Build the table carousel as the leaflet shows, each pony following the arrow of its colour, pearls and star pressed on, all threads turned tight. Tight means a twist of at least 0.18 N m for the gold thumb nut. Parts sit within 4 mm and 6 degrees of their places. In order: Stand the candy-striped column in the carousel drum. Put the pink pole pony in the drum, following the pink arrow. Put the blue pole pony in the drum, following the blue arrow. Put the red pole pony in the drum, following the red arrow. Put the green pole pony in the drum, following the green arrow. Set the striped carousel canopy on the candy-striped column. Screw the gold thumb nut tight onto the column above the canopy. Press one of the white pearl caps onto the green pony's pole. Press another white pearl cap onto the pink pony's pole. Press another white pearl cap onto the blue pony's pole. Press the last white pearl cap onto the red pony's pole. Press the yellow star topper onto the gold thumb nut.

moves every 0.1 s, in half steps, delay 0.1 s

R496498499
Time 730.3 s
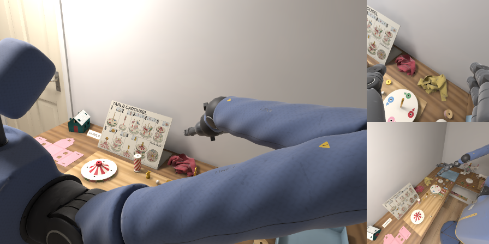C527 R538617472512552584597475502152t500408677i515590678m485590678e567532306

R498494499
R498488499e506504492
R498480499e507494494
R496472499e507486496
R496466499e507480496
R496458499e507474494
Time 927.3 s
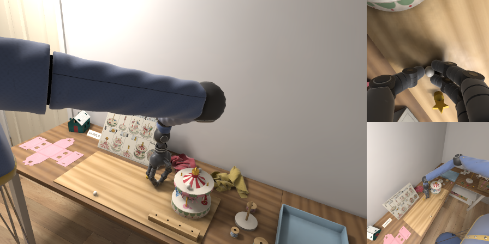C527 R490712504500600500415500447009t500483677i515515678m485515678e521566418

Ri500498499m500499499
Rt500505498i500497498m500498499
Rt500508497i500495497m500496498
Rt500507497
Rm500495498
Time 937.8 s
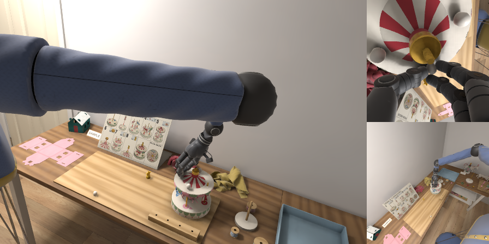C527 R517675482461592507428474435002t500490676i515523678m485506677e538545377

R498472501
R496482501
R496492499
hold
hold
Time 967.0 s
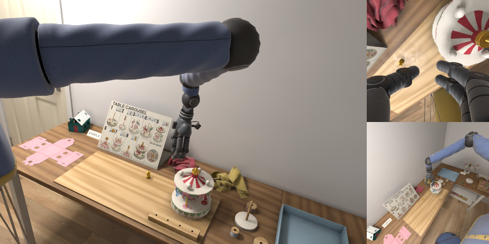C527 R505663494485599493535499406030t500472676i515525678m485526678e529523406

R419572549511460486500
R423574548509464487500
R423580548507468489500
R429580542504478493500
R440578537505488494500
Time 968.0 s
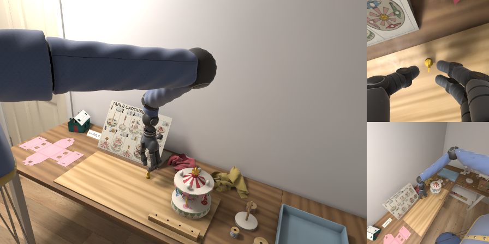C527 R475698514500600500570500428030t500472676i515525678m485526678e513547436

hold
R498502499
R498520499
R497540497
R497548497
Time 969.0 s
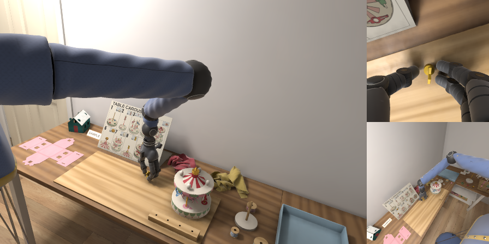C527 R475712514500600500569500428030t500472676i515525678m485526678e511557437

hold
Rt500504500i500495500m500495500
hold
Rt500504500i500495500m500495500
Rt500504500i500495500m500494500
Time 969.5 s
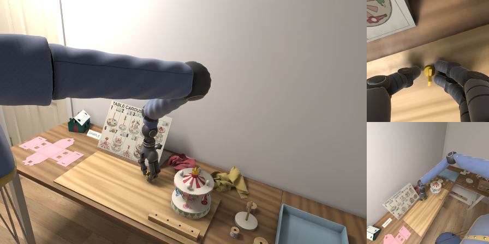C527 R475712514500600500569500428023t500476676i515521678m485522678e511558437

Rt500504500i500495500
Rt500504500i500495500m500494499
Rt500504500i500495500m500494499
Rt500504500i500495500m500494500
Rt500499500i500495500m500495500
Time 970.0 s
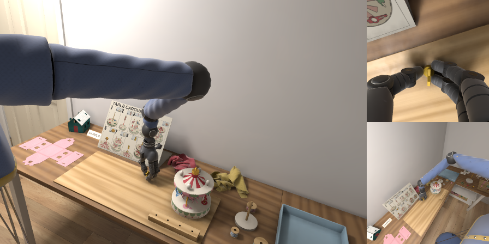C527 R475712514500600500570500428012t500481676i515515678m485516678e511558437

Rt500502499i500498499m500499499
Rt500505498i500497498m500498498
Rt500509497i500496498m500497498
hold
Ri500495498m500496498
Rm500495498
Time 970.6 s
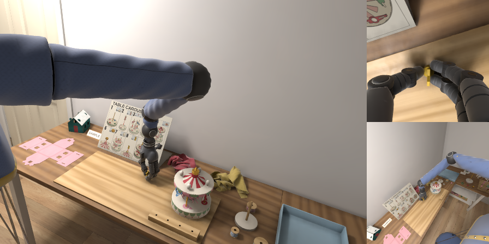C527 R475712514500600500569500428010t500482676i515513678m485515678e511558437

hold
hold
R498476499
R501452498
R514422490500498500500
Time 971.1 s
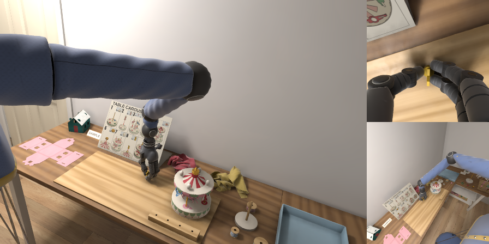C527 R475711514500600500569500428010t500482676i515513678m485514677e511557437

R526404475500494500500
R545392462500490500500
R558394451498486501500
R569402444498482501500e540418432
R572408441498480501500e538420426
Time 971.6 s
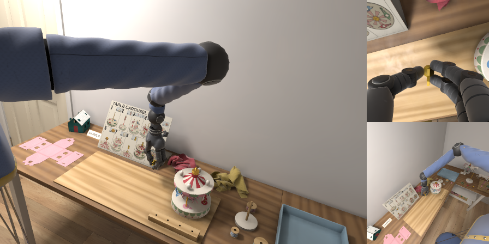C527 R484687506500600501574500433009t500482676i515513678m485514677e521538424

R577410437498480501500e536426418
R579414435498482501500e533436415
R582420432498482501500e529438410
R584424431498482501500
R585432429498484501500
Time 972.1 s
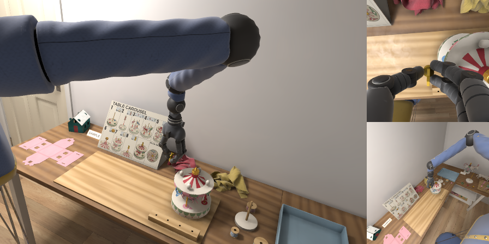C527 R505664490500600501585500447009t500482676i515513678m485514677e530518401

R588436430498486501500
R580454434e522500408
R565476445498496499500e519520425
R538504466e511522466
R516518489
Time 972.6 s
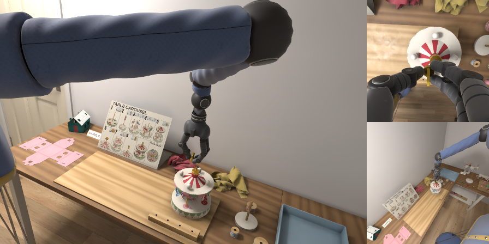C527 R527651472500600501590501456009t500482676i515513678m485514677e536512377

R500518500
R496510501
R496502499
hold
hold
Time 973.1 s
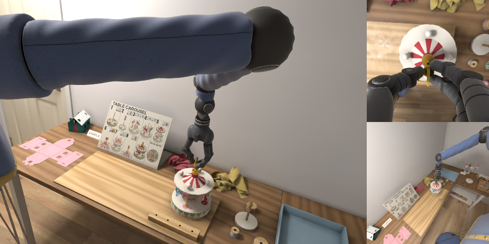C527 R529655470500600500590500456009t500482676i515513678m485514677e537515376

hold
R500504508502506501500
R502510514505510503500
R501512510
R499508502
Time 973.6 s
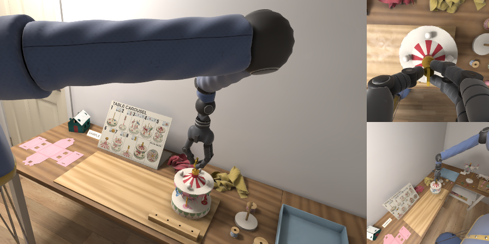C527 R530657472499600501588501453009t500482676i515513678m485514677e537516376

R496506499502502499500
R496506499
R498506499500500500500
R498506501
R496508501
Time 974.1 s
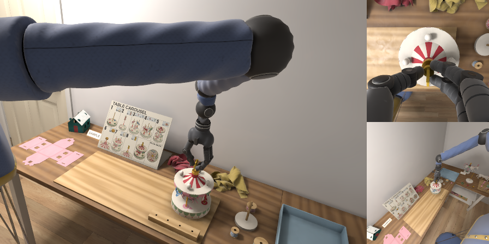C527 R530660472499600502588502452009t500482676i515513678m485514677e537519376

R496506499
hold
R498498499
hold
hold
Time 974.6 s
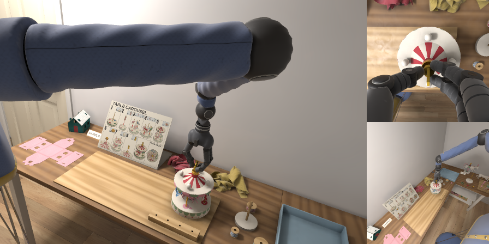C527 R530661472499600502588502452009t500482676i515513678m485514677e537519377

Rt500510496i500493497m500494498
R496500499t500519491i500486494m500487495
R496502499t500529485i500478490m500479491
R498506499
R498514499i500478490
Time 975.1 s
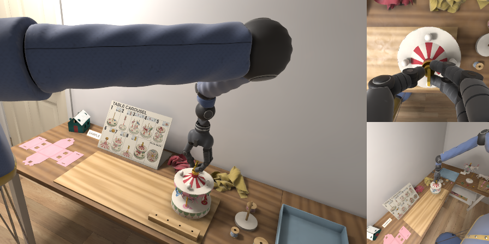C527 R530661472499600502588502452006t500484675i515512677m485513677e537519377

R498520499
R498526499m500479491
R499532498
R501530496
hold
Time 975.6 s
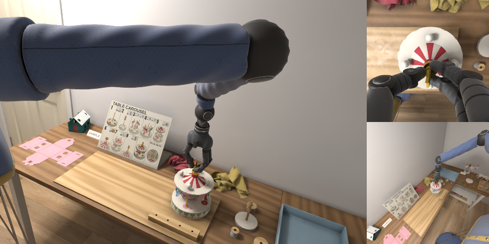C527 R529663473499600503588502452003t500486674i515512677m485511676e537521378

hold
R501512496t500520491i500482493m500485494
R501500496t500515494i500487495m500489496
R501492496t500509497i500491497m500493498
R501486496t500505499i500494498m500497499
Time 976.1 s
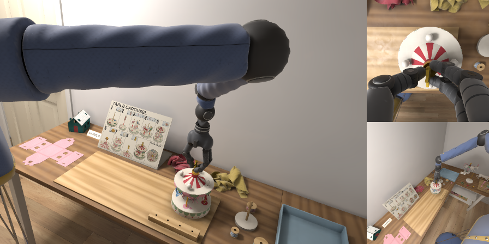C527 R530662473498600502588503452005t500484675i515513678m485512677e537520377

R499484496t500504499i500496498m500498499
R499484498t500503500i500497499m500500499
R498486499t500502499i500498499m500501500
Rt500502499i500499499m500502500
Rm500502501
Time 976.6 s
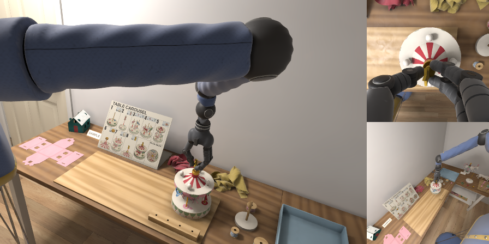C527 R530660473499600502588502452007t500483676i515513678m485512677e537519376

Rt500501500i500499499
R499496498t500502499
R498488494t500505498i500496498m500499499
R495480491t500506498i500495498m500497499e499488496
R495476491t500506498
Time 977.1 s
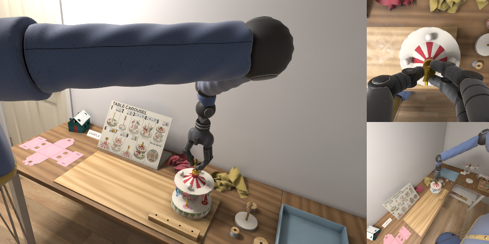C527 R530658472499600502588502452007t500484675i515513678m485513677e537518375

R492480494
R493488498
R496494499
hold
hold
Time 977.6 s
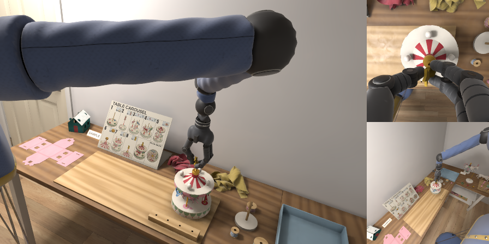C527 R529656471499600502588502452006t500484675i515513678m485513677e537516374

R502500506496500501500
R505504511495500504500
R503508511
R501510504
R498508499
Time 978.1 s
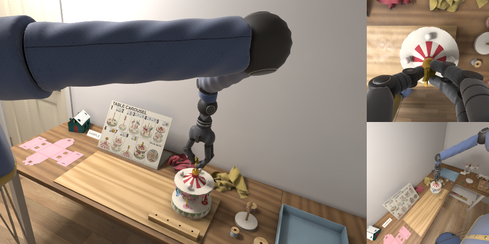C527 R530658473497600500588503452006t500484675i515513678m485513677e537517378

R497508497
R496508499
R496508501
hold
hold
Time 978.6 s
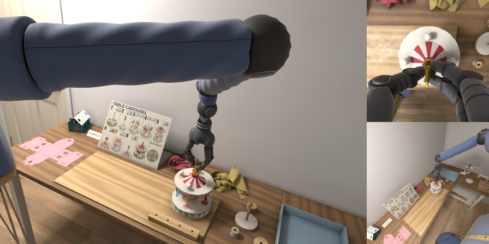C527 R530660472497600500588503452006t500484675i515513678m485513677e537518378

R498496499
R498488499501500502500
R497486497504500507500
R494486495510500514500
R496490493514500519500
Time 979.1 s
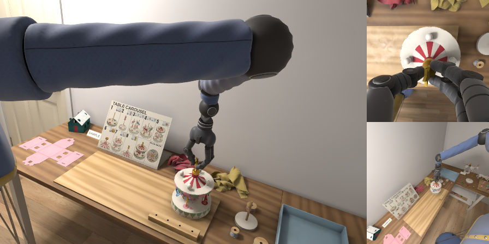C527 R530658472494600502587507452006t500484675i515513678m485513677e537518376

R496494493514500519500
R496496495513500517500
R494498495510502514500
R495498497507500508500
R495498497504500505500
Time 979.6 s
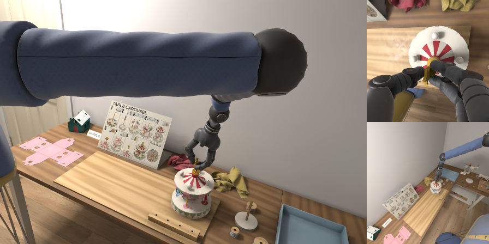C527 R530657471479597513585524453006t500484675i515513678m485513677e539522363

hold
hold
hold
R501500504
R503502510
R502504508
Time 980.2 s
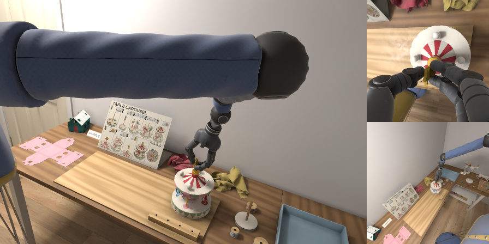C527 R530658471478597514585526454006t500484675i515513678m485513677e539523362

R499506504
R498506501
R498504499
R498504499
R496506499
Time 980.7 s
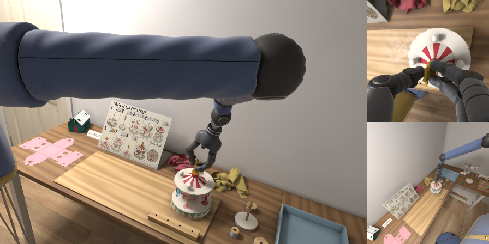C527 R531660472478597514585526454006t500484675i515513678m485513677e539525363

R496506501
R498506499
R498502499
hold
hold
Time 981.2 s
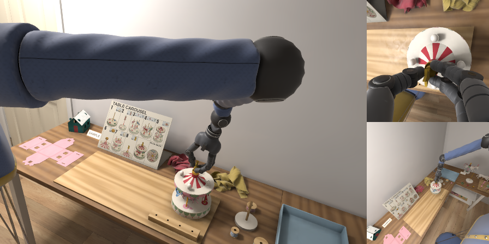C527 R530662472478597514585526454006t500484675i515513678m485513677e539526364

Rt500504499i500496499m500498499
Rt500501500i500499500m500499500
Rt500499500i500501500m500501500
Rt500498500i500502500m500502500
Rt500497500i500504500m500504500
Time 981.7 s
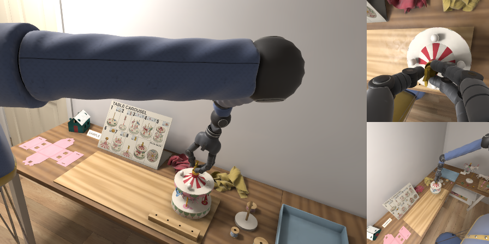C527 R530662472478597514585526454008t500483676i515514678m485513677e539526364

Rt500496500i500505500m500505500
Rt500495500i500509500m500509501
Rt500496501i500509500m500510501
Ri500504500m500505501
Rt500498501
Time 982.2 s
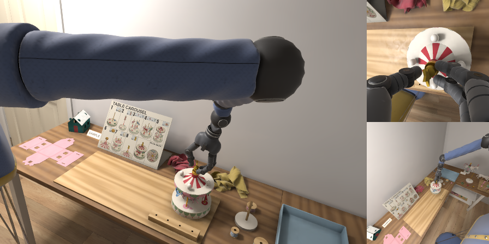C527 R531662472478597514585526454025t500476676i515524678m485524678e539526364

hold
R496496501496498493500
R494498502492496488500e496486535
R492498502491496484500
R494498502490494482500
R494496502490494482500
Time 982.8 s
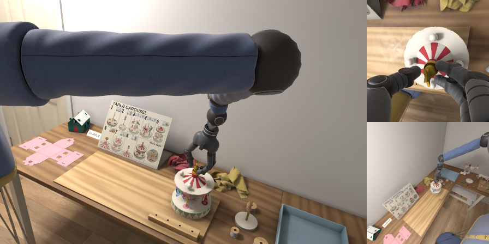C527 R530662472484598509587518454025t500476677i515523678m485524678e539523369

R494498500491494484500
R494498500492496486500
R496498501492496488500
R496498501495498491500
hold
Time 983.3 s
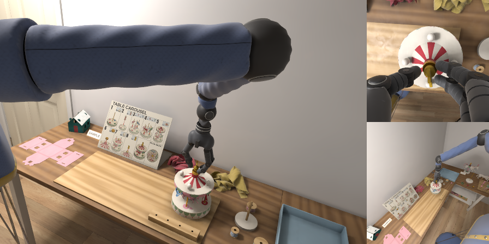C527 R530662472498600501591503458025t500476677i515523678m485524678e537520378

R496496499499500498500
hold
hold
hold
R496498501
Rt500504500i500496500m500495500
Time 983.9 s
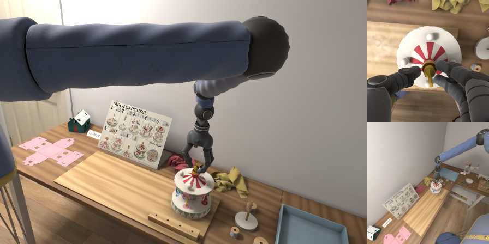C527 R530662472500600500591500458025t500476677i515523678m485524678e537519379

R498498501t500505500i500495500
Rt500505500i500495500m500494500
R498498499t500505500i500495500m500494500
Rt500505500i500495500m500494500
Rt500505500i500495500m500494500
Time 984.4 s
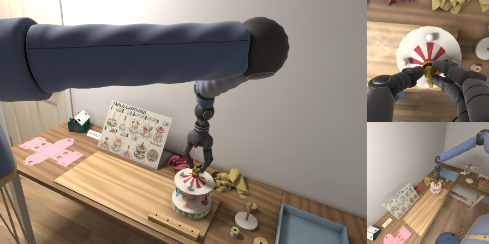C527 R530663472500600500591500458012t500482677i515517678m485516678e537519379

Rt500501500i500499500m500499500
Rt500504498i500497499m500497498
Rt500508496i500495497m500494497
Rt500510496i500493497m500492497
R496496501499502498500
R498496501499510498500
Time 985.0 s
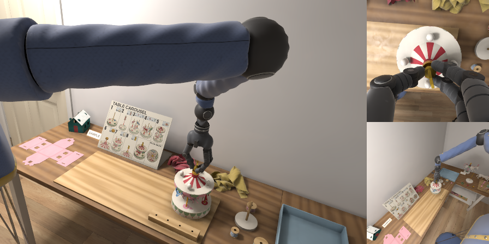C527 R530663472500600500591500458008t500484676i515515678m485514678e537519379

R498496501500520500500
R498498499500526500500i500493498m500492497
R498498501500528500500
R498498501500526500500
R498496499500524500500
